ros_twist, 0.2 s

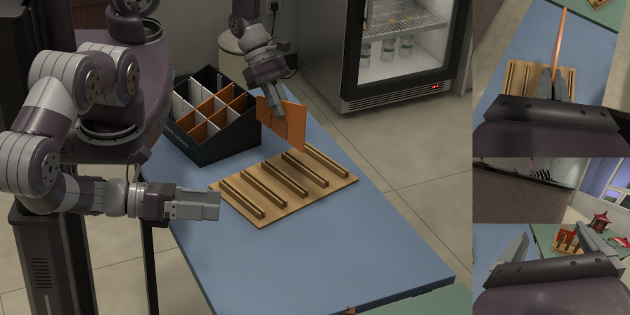R 256 -299 296, 100 -1 -7, 2 -91 41, 94. L 390 143 224, 40 -54 -74, -80 -60 0, 8. Base. Camera 336 -1413 1187, -3 82 -58, 100 3 0

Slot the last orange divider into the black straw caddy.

right_twist: {linear: {x: 0.000, y: 0.000, z: 0.000}, angular: {x: 0.00, y: 0.00, z: 0.00}}
right_gripper: {position: 0.094}
left_twist: {linear: {x: -0.061, y: 0.085, z: -0.002}, angular: {x: 0.00, y: 0.00, z: 0.47}}
left_gripper: {position: 0.000}
cmd_vel: {linear: {x: 0.000, y: 0.000}, angular: {z: 0.00}}
